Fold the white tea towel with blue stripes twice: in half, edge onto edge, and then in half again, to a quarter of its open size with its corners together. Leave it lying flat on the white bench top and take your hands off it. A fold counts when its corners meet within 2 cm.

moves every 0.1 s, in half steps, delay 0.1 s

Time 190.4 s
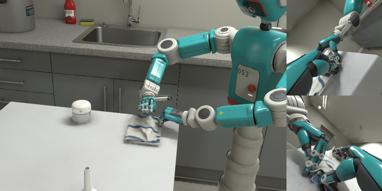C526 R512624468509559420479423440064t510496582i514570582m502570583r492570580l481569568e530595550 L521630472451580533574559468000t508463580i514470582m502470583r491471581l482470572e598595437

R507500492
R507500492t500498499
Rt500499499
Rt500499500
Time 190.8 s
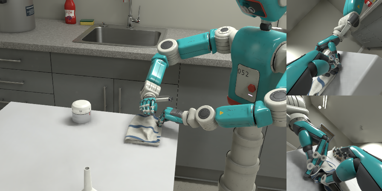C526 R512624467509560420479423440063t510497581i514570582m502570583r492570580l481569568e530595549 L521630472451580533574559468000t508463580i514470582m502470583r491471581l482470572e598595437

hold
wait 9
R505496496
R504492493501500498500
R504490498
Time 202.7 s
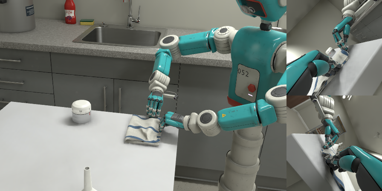C526 R515629478484580443498442419000t509534581i515531582m503529583r492529581l482530572e533595561 L521630464451581533574558467000t508461579i514470582m502470583r492472580l482470572e598592436

R506506494
R508502495
R509500493
R510502492
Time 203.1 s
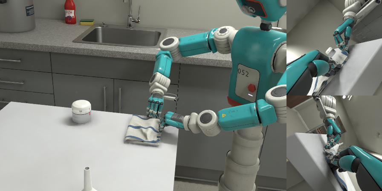C526 R516630477484580443498442419000t509534581i515531582m503529583r492529581l482530572e533596560 L521630464451581533574558467000t508461579i514470582m502470583r492472580l482470572e598592436

R510500492
R511500493
R511500493
R511500493
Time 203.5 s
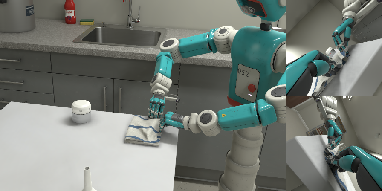C526 R517630475484580443498442419000t509534581i515531582m503529583r492529581l482530572e533598559 L521630464451581533574558467000t508461579i514470582m502470583r492472580l482470572e598592436

R510500494
R509500496
R506502497
hold
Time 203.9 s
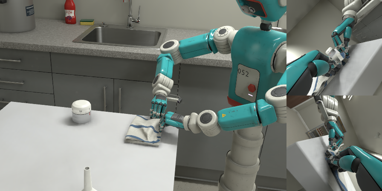C526 R518630474484580443498442419000t509534581i515531582m503529583r492529581l482530572e534598559 L521630464451581533574558467000t508461579i514470582m502470583r492472580l482470572e598592436

R505502499
hold
hold
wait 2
R502498501
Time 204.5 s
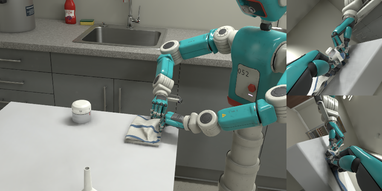C526 R519630474484580443498442419000t509534581i515531582m503529583r492529581l482530572e534599559 L521630464451581533574558467000t508461579i514470582m502470583r492472580l482470572e598592436

R502494504
R502488504
R499482506499500497500
R494480510500500493500
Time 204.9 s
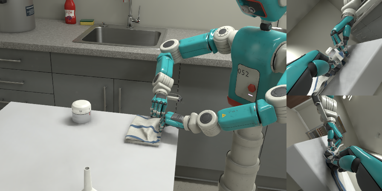C526 R518628475484581443498442419000t509534581i515531582m503529583r492529581l482530572e533597560 L521630464451581533574558467000t508461579i514470582m502470583r492472580l482470572e598592436

R490480513499500490500
R487482513498500492500
R488486512500500493500
R493492508500500496500t503516492
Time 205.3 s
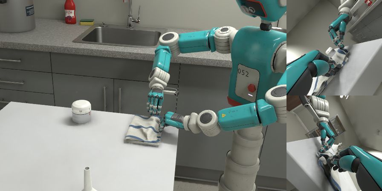C526 R515625477489581442495441419000t509534581i515531582m503529583r492529581l482530572e532591560 L521630464451581533574558467000t508461579i514470582m502470583r492472580l482470572e598592436

R498496503
hold
hold
Rt501497501i499499500m500500499
Rt501495501i499501501m500503500r500504500l500503500
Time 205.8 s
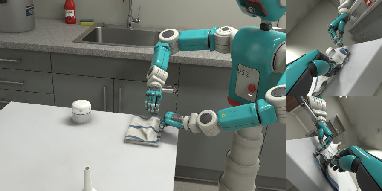C526 R514624478490581442494442419000t509534581i515531582m502529583r492529581l482530572e531588560 L521630464451581533574558467000t508461579i514470582m502470583r492472580l482470572e598592436

hold
Rr500503500
Rt500500499i500499500m500500499
hold
hold
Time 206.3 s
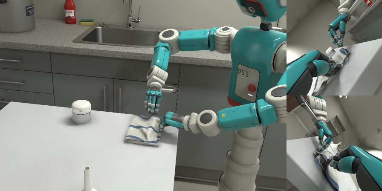C526 R514624478490581442494442419000t509533580i515532583m502531582r492532580l482533572e531588560 L521630464451581533574558467000t508461579i514470582m502470583r492472580l482470572e598592436

Ri501499500
hold
Rt499499500
hold
hold
Rt499500500
hold
hold
hold
Rt498499499i500501500
hold
Rt498500499i501500500
Rt499501499i501500500
hold
hold
Rt498501500
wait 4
R504498500498502499500 L507498500501500498500
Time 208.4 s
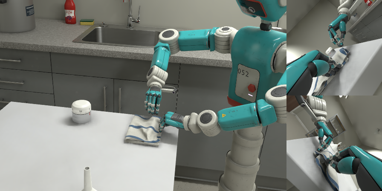C526 R514624478490581442494442419000t509533580i517531582m502531582r492532580l482533572e531588560 L521630464451581533574558467000t508461579i514470582m502470583r492472580l482470572e598592436

L509494501503500499500
L508488502505496499500
L507482504510492499500i499509495
R506500501499502502500 L506482506514488499500
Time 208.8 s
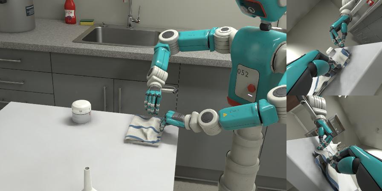C526 R514624478490581442493441420000t509533580i517531582m502531582r492532580l482533572e532588561 L521628464451580535576559471000t508461579i514470582m502472583r492472580l482470572e600591435

R504504500497504501500 L506486510517484499500
R504506500497504501500 L505492515520482498500
R504504500498504503500 L504496514523480497500t501510503i500497502m501496500r500496500l500497500
R504504500498504503500 L503502511522482499500t501510504i501496501
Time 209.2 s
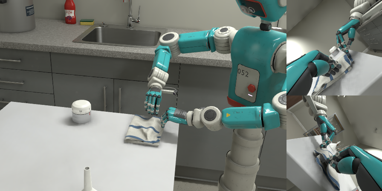C526 R514625478488580441491440421000t509533580i517531582m502531582r492532580l482533572e533592562 L522626467448575540579560490000t509461579i514470582m503472582r492471580l482469572e603598435

R503506499496504502500 L504508509516486500500i501498500m500496501
R503506499497504501500 L505510508t500507503i500500498m500496502
R504506500499504502500 L504510505t500508503i500499498m499495503
R504504500498504503500 L503508502500498500500
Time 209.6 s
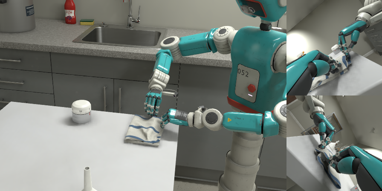C526 R514626478486579440490438422000t509533580i517531582m502531582r492532580l482533572e534595563 L522628468445573542580561499000t509463580i515469582m503473580r492468580l482467572e605604437

R504504500 L503506502t500507502i501499499
R504502500499502502500t499506498i499495498m501495499r500496500l500497500 L503504502t500506502i501500500
R504502500t501512495i497491496m501493498 L504504500t500502501i500503500m500498502r500501500
R505500499500502500500t501516493i496491496m501492498 Lt501495498i498507498m500502501r500504500l500503500
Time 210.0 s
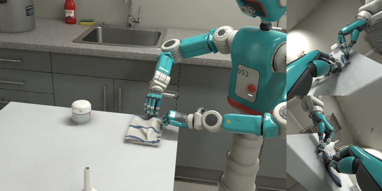C526 R514627478483578439489437423000t510533580i515530582m503530583r492530581l482531573e536599563 L522629468445573541580560500000t510463580i516469580m503473581r492468581l482467572e605605438

R505500499i498491495m501493497 Lt501490496i498509497m500503500
Ri500489494
Rt504515493 Li498507497r501504498
R503500499499500502500 Li500508496r501504498
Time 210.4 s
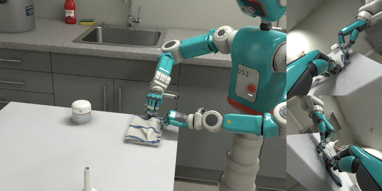C526 R514627478483578439488437423000t508535580i513531582m502530584r492528580l482530572e536599563 L522629468445572541580561500000t507461579i512470581m503475581r491469582l482470572e605605438

Rt504515493i499489494 Lt504492496
R504498500
Ri498490495
hold
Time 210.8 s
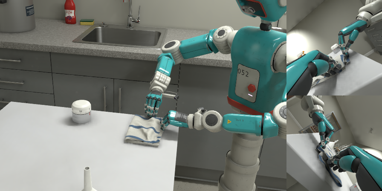C526 R514627478482577439489437423000t508537580i514529581m502530584r492528580l482530572e536600563 L522629468445572541579561500000t508460579i514471581m503474581r491470581l482470572e605605438

Ri498490495
hold
Rm501497498
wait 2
R503504499
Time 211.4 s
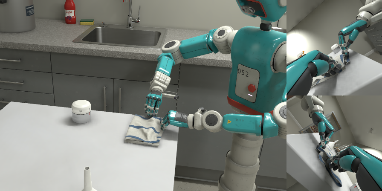C526 R514627478482577439489437423000t508539579i514530582m503526581r492528580l482530572e536600563 L522629468445572541579561500000t508460579i514471581m503474581r491470581l482470572e605605438

R504510498
R504512498
R504508498
R504506498
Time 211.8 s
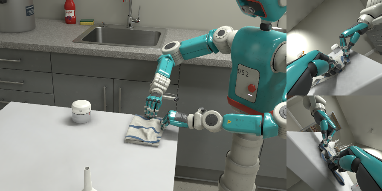C526 R514630478482577439489437423000t508539579i514530582m503526581r492528580l482530572e536601562 L522629468445572541579561500000t508460579i514471581m503474581r491470581l482470572e605605438

R504504498
R505502496
hold
R506502494
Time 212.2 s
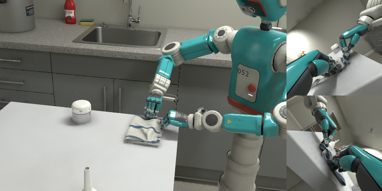C526 R514630477482577439489437423000t508539579i514530582m503526581r492528580l482530572e536601562 L522629468445572541579561500000t508460579i514471581m503474581r491470581l482470572e605605438

R507502492
R509502489
R507502488
R506502490
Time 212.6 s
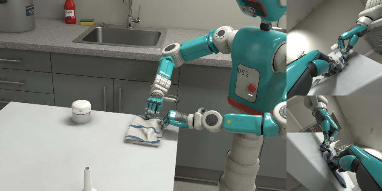C526 R514630475482577439489437423000t508539579i514530582m503526581r492528580l482530572e536603560 L522629468445573541579561500000t508460579i514471581m503474581r491470581l482470572e605605438

R507502492
R506502494
R506502494
hold
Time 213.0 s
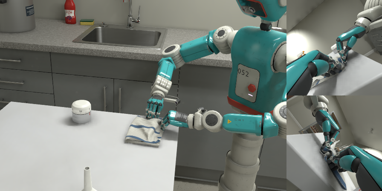C526 R515630474482577439489437423000t508539579i514530582m503526581r492528580l482530572e536603559 L522629468445573541579561500000t508460579i514471581m503474581r491470581l482470572e605605438

hold
hold
hold
L500500500
L497500501
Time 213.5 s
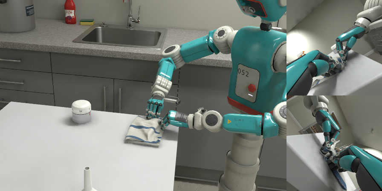C526 R515630474482577439489437423000t508539579i514530582m503526581r492528580l482530572e536603559 L521629468445573541580561500000t508460579i514471581m503474581r491470581l482470572e605605438

L496500502
L497500505r501502499
hold
L498502503499500502500
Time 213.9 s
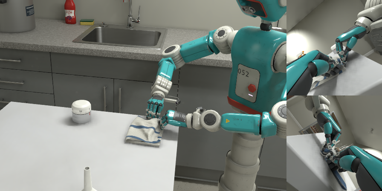C526 R515630474482577439489437423000t508539579i514530582m503526581r492528580l482530572e536603559 L520629469445573541580560500000t508460579i514471581m503474581r492473580l482470572e604605439

L500502504488498505500
L501504505474496508500
L501506505464494509500
L501506505462492510500
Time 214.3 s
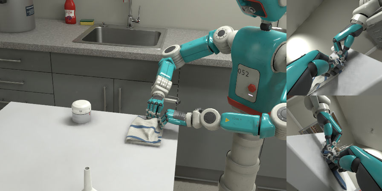C526 R515630474482577439489437423000t508539579i514530582m503526581r492528580l482530572e536603559 L520629469441575531577563494000t508460579i514471581m503474581r492473579l482470572e604607440

L501506505463494511500
L501506503469496509500
L501506503478496506500
L502506501486496504500
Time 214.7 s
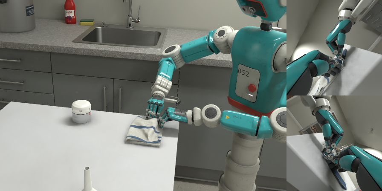C526 R515630474482577439489437423000t508539579i514530582m503526581r492528580l482530572e536603559 L520630470435575509573565480000t508460579i514471581m503474581r492473579l482470572e605613444

L502506501492498502500
hold
L501504498
hold
hold
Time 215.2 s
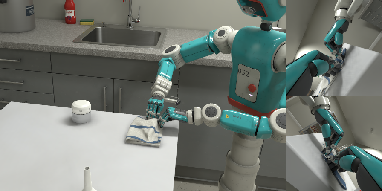C526 R515630474482577439489437423000t508539579i514530582m503526581r492528580l482530572e536603559 L520630470434575505573565479000t508459579i514471581m503474581r492473579l482470572e605613444

hold
R502502501503500499500
R501500503
R500498504
R500494507
R498488511
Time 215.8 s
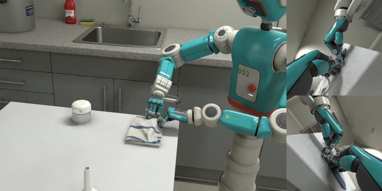C526 R515630475482578440489438422000t508539579i514530582m503526581r492528580l482530572e536602560 L520630469434575505573565479000t508459579i514471581m503474581r492473579l482470572e605613444

R496482514
R496480514
R496482511
R498484508
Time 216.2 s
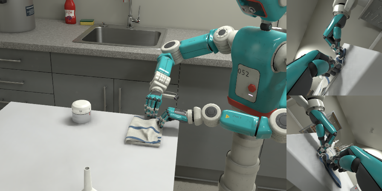C526 R513626477483578440489438423000t508539579i514530582m503526581r492528580l482530572e535598562 L520630469434575505573565479000t508459579i514471581m503474581r492473579l482470572e605613444

R499488506
R501492503t502492503i500501500m500505501r500502500l500501500
Rt502490503i500502501m500506502r500504500l500503500
Rm500506502
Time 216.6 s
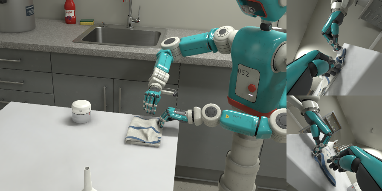C526 R512624479482578440489438422000t509538580i515532582m503526580r492529580l482531572e534596563 L520630469434575505573565479000t508459579i514471581m503474581r492473579l482470572e605613444

Rt500492503
Rt500496502i499498499m499505502
Ri500498499
Rt500493502i501500500m499506503
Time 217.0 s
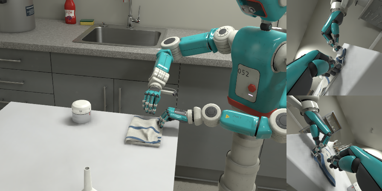C526 R512624479482578440489438422000t509537580i514532582m503526580r492532580l482533572e534596563 L520630469434575505573565479000t508459579i514471581m503474581r492473579l482470572e605613444

hold
hold
Rt500498500i499497499m500504502
Rt499495502i500499500m499505503
Rt499495502
hold
hold
Rt499495502
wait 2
Rt499494502
hold
Ri500500499
Ri500500499
Rt498495502i500500499
Rt498495502i500500499
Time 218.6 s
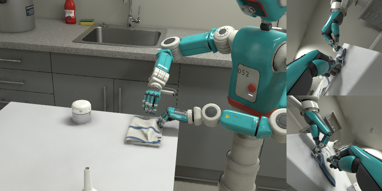C526 R512624478482578440489438422000t510536580i516532583m503527580r492532580l482533572e534596563 L520630469434575505573565479000t508459579i514471581m503474581r492473579l482470572e605613444

Rt498493502i500501499
Ri500501499
Ri500501499
Ri500501499
Ri500501499
Rt498495501i500500498
Rt498495502
hold
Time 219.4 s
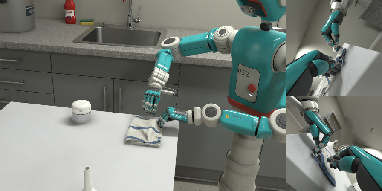C526 R512624478482578440489438422000t510535580i516531582m503527580r492532580l482533572e534596563 L520630469434575505573565479000t508459579i514471581m503474581r492473579l482470572e605613444

R505498491501498498500t498499501i500499499m500504502
R506496485502496497500t498496501i501500500m500505502
R507496481500496496500t497494501i500501500
R506500482499496497500t497494502i500501500
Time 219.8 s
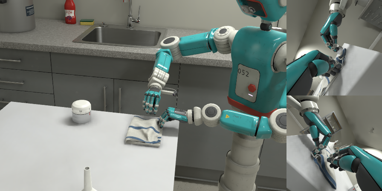C526 R513624476485579440489439422000t510536580i517532581m503528580r492532580l482533572e533594560 L520630469434575505573565479000t508459579i514471581m503474581r492473579l482470572e605613444

R505508487501496498500t497496501i500499500m500503502
R502514489503498502500t497497501
R500518493506498506500
R496520495505498508500t498500500i498496498m500500502r500498500l500499500
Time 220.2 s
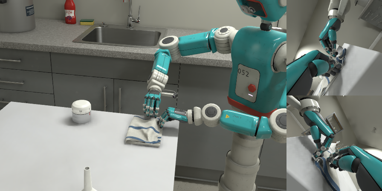C526 R513626474487579440490439421000t510536580i517532581m503528580r492532580l482533572e532594558 L520630469434575505573565479000t508459579i514471581m503474581r492473579l482470572e605613444

R492516498505496508500t499508496i497491496m500497500r500496500l500497500
R491514499504496509500t500513494i497490496m500496500
R487508502i498490495
R485506502t504512494i501491496
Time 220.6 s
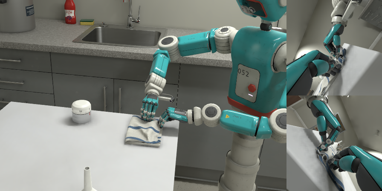C526 R510630473483580443496441419000t507537580i512529580m503524580r492529581l482531572e531593555 L520630469434575505573565479000t508459579i514471581m503474581r492473579l482470572e605613444

R478504506t504513493m500499500
R473504507 L500504500
R470504508t504512493i499490495
R469504509500500500500t504511494i499490495 Lm501503499
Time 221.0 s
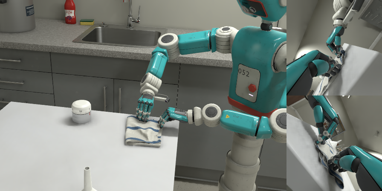C526 R506630474483580443497441419000t508539579i513529581m503525581r492528580l482530572e529590553 L520630469434575505573565479000t508459578i514471581m503473582r492473579l482470572e605613444

R468504511
R471504510i498490495
R474504508
R475506506
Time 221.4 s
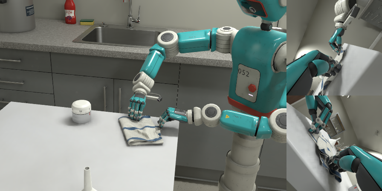C526 R499630476483580443497441419000t509539579i514530582m503526581r492528580l482530572e528587549 L520630469434575505573565479000t508459578i514471581m503473582r492473579l482470572e605613444

R480506507
R485506505
R491506504
R494506503
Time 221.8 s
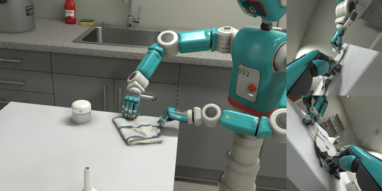C526 R495630477483580442497441419000t509539579i515530582m503526581r492528580l482530572e528587547 L520630469434575505573565479000t508459578i514471581m502473582r492473579l482470572e605613444

R496506502
hold
hold
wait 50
L501486498
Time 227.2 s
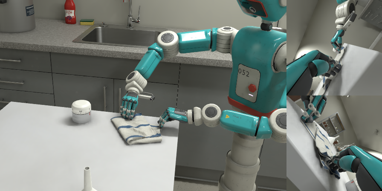C526 R494630477483580442497441419000t509539579i515530582m503526581r492528580l482530572e528587546 L520630469434575505573565479000t508459578i514471581m502473582r492473579l482470572e605613444

L498470492501500498500
L484466484507494492500
L470474475511488486500
L462484470511488486500
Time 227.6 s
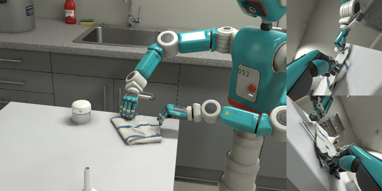C526 R494630477483580443497441419000t509539579i515530582m503526581r492528580l482530572e528587547 L518626467436577506575564481000t508459579i514471581m503474582r492473579l482470572e603609442

L459492467509490489500t502509503i500498501m500496501r499496501l500499500
L465506461506494494500t501511503i500496502m500494501r499494501l500497500
L472518460
R503504502 L486526473t501506502i500501499m499495501r500498500
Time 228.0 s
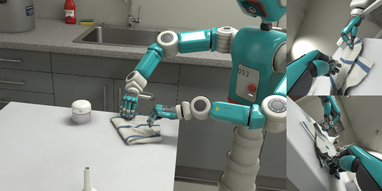C526 R494630477483580442497441419000t509539579i515530582m503526581r492528580l482530572e528587547 L509625459442581507581558491000t509461578i514469582m503474580r491469580l482468572e595601443

L496528486t500505503
L502520497t500504503
L504506500t501499501i500504498m500500502r500501500l500503500
Lt502494497i499507496m500502501
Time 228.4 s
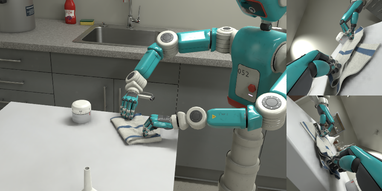C526 R494630477483580443497441419000t509539579i515530582m503526581r492528580l482530572e528586547 L507630456442581507581558491000t509461579i514470581m503473579r492468580l482467572e594602444

Lt502492496i498508496r501502499
Lt503492496i498508497m500502500
Lt504493497
hold
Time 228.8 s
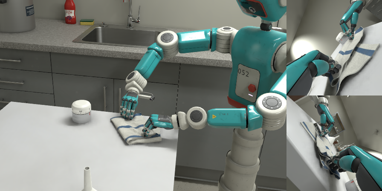C526 R494630477483580443497441419000t509539579i515530582m503526581r492528580l482530572e528586547 L507630456442581507581558491000t508460579i514470582m503474581r492470579l482470572e594602444

Lr500499500
hold
hold
hold
hold
Lr500499500
hold
hold
hold
Lr500499500
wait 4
Lr500499500
hold
hold
hold
